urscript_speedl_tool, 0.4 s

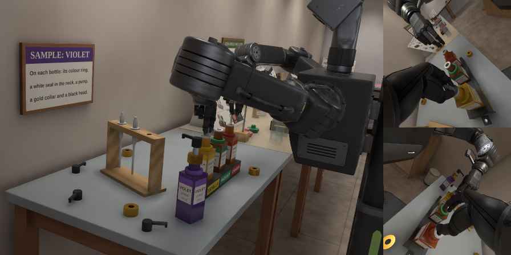R 167 230 1209, 3 100 -3, -43 -1 -90, 37, tips 13 15 104, 20 64 105, 5 64 105, -9 34 56, -18 33 50. L 67 263 1063, -1 100 4, -27 3 -96, 5, tips 13 -29 104, 20 -47 105, 5 -47 105, -8 -36 47, -18 -35 43. Base. Camera 1249, 2 24 97, 100 -9 0

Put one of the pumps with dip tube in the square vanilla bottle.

speedl(in_tool([0.000, 0.000, 0.000, 0.00, 0.00, 0.00]), a=5) # right
rq_move(139) # right
set_thumb([0.000, 0.000, 0.000]) # right
set_index([0.000, 0.000, 0.000]) # right
set_middle([0.000, 0.000, 0.000]) # right
set_ring([0.000, 0.000, 0.000]) # right
set_little([0.000, 0.000, 0.000]) # right
speedl(in_tool([0.000, 0.000, 0.000, 0.00, 0.00, 0.00]), a=5) # left
rq_move(234) # left
set_thumb([-0.002, 0.031, 0.010]) # left
set_index([0.004, -0.019, 0.005]) # left
set_middle([0.001, -0.016, 0.005]) # left
set_ring([0.000, 0.000, 0.000]) # left
set_little([0.000, 0.000, 0.000]) # left
set_base([0.000, 0.000, 0.000])
